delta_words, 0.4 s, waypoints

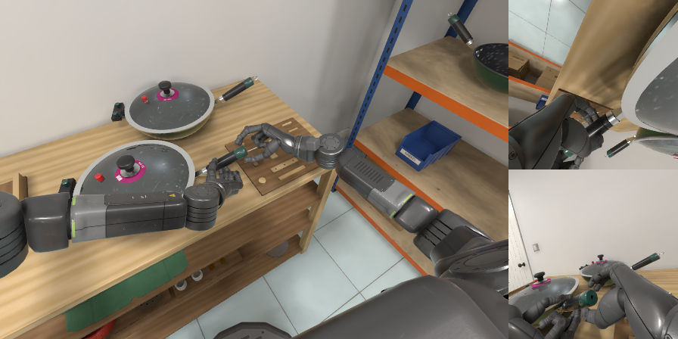R -27 489 478, -86 48 -18, -41 -44 80, 38, tips 15 20 124, 24 73 126, 6 74 126, -10 40 66, -21 40 59. L -98 528 453, -13 2 99, -46 -89 -4, 24, tips 15 -27 124, 24 -66 126, 7 -65 125, -10 -43 55, -22 -42 51. Base. Head -22 50. Camera 633, 0 77 64, 100 0 0

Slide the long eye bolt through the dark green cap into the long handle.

R right 30 up 20 away 10 tipaway 0 close 1t500499500i500500500m500500500r500500500l500499501 L up 1 near 1 tipright 1 close 15t502484495i500506498m498510497r500501500l500500500 B500501500
